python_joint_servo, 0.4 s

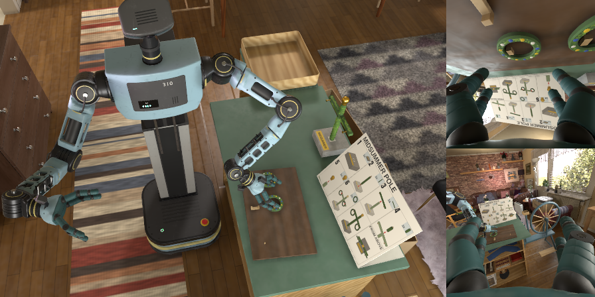R joints 22 27 19 94 -74 91 -140, 514 -237 427, 33 94 -8, 93 -34 -11, 112, tips 19 -66 131, 19 66 131, -19 66 131, -19 -66 131. L joints 60 56 -110 111 21 -97 55, 387 397 79, 28 70 -65, -93 37 0, 93, tips 18 54 131, 19 -54 131, -19 -55 131, -19 54 131. Torso joints 835. Base. Camera 1091 53 1444, -58 11 -81, 21 98 -1
right.servo_j([0.387, 0.478, 0.334, 1.637, -1.295, 1.584, -2.448])
right.gripper.move(0.112)
right.move_thumb(0.019, -0.066, 0.131)
right.move_index(0.019, 0.066, 0.131)
right.move_middle(-0.019, 0.066, 0.131)
right.move_ring(-0.019, -0.066, 0.131)
left.servo_j([1.042, 0.979, -1.928, 1.935, 0.370, -1.696, 0.967])
left.gripper.move(0.093)
left.move_thumb(0.018, 0.054, 0.131)
left.move_index(0.019, -0.054, 0.131)
left.move_middle(-0.019, -0.055, 0.131)
left.move_ring(-0.019, 0.054, 0.131)
torso.move(0.835)
base.move(0.000, 0.000, 0.000)

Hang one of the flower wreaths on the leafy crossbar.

right.servo_j([0.387, 0.477, 0.334, 1.636, -1.295, 1.584, -2.450])
left.servo_j([1.038, 0.973, -1.930, 1.928, 0.360, -1.683, 0.963])
left.move_thumb(0.018, 0.055, 0.131)
left.move_index(0.019, -0.055, 0.131)
